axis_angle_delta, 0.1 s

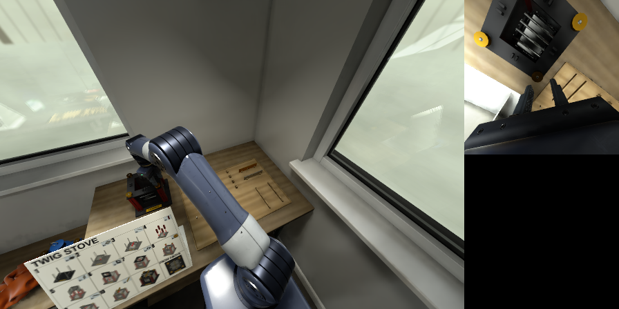R 598 250 197, 0 0 -100, 79 -61 0, 36. Base. Camera 16 119 813, 66 -31 -69, -43 -90 0

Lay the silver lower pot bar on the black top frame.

position: -0.5 -3.7 -0.1; rotation: 0.23 0.11 0.97 2.6; gripper: 2.0
base: 0.0 0.0 0.0
